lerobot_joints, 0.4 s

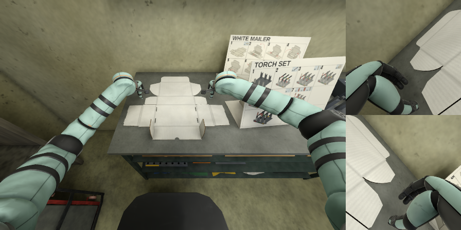R joints 69 52 -59 90 58 -78 84, 649 -209 56, 16 -6 -99, 98 -7 16, 34, tips 12 16 105, 18 63 106, 4 62 105. L joints 53 34 -28 89 49 -89 71, 649 173 53, 16 -6 -98, -98 -7 -16, 34, tips 13 -15 105, 18 -62 105, 4 -63 105. Torso joints 228. Base. Head 0 43. Camera 151 0 486, 62 0 -78, 0 -100 0
{"right_j1.pos": 69.3, "right_j2.pos": 52.2, "right_j3.pos": -59.3, "right_j4.pos": 90.2, "right_j5.pos": 58.0, "right_j6.pos": -77.9, "right_j7.pos": 84.5, "right_grip.pos": 42, "right_thumb_x.pos": 12.2, "right_thumb_y.pos": 16.0, "right_thumb_z.pos": 104.7, "right_index_x.pos": 17.7, "right_index_y.pos": 62.9, "right_index_z.pos": 105.7, "right_middle_x.pos": 3.6, "right_middle_y.pos": 62.3, "right_middle_z.pos": 105.0, "left_j1.pos": 53.4, "left_j2.pos": 33.6, "left_j3.pos": -28.4, "left_j4.pos": 89.2, "left_j5.pos": 48.7, "left_j6.pos": -88.8, "left_j7.pos": 70.5, "left_grip.pos": 43, "left_thumb_x.pos": 12.5, "left_thumb_y.pos": -15.5, "left_thumb_z.pos": 104.5, "left_index_x.pos": 17.7, "left_index_y.pos": -62.3, "left_index_z.pos": 105.1, "left_middle_x.pos": 3.6, "left_middle_y.pos": -62.5, "left_middle_z.pos": 105.1, "t1.pos": 228.3, "forward.pos": 0.0, "left.pos": 0.0, "turn_left.pos": 0.0, "pan.pos": 0.0, "tilt.pos": 43.0}

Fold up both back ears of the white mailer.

{"right_j1.pos": 68.0, "right_j2.pos": 46.5, "right_j3.pos": -61.3, "right_j4.pos": 79.8, "right_j5.pos": 51.0, "right_j6.pos": -72.6, "right_j7.pos": 81.9, "right_grip.pos": 43, "right_thumb_x.pos": 12.4, "right_thumb_y.pos": 16.0, "right_thumb_z.pos": 104.7, "right_index_x.pos": 17.7, "right_index_y.pos": 63.1, "right_index_z.pos": 105.8, "right_middle_x.pos": 3.6, "right_middle_y.pos": 62.4, "right_middle_z.pos": 105.1, "left_j1.pos": 53.1, "left_j2.pos": 31.6, "left_j3.pos": -30.7, "left_j4.pos": 79.5, "left_j5.pos": 41.7, "left_j6.pos": -76.8, "left_j7.pos": 66.1, "left_grip.pos": 43, "left_thumb_x.pos": 12.7, "left_thumb_y.pos": -15.5, "left_thumb_z.pos": 104.5, "left_index_x.pos": 17.7, "left_index_y.pos": -63.0, "left_index_z.pos": 105.8, "left_middle_x.pos": 3.6, "left_middle_y.pos": -61.8, "left_middle_z.pos": 105.1, "t1.pos": 228.4, "forward.pos": 0.0, "left.pos": 0.0, "turn_left.pos": 0.0, "pan.pos": 0.0, "tilt.pos": 42.9}
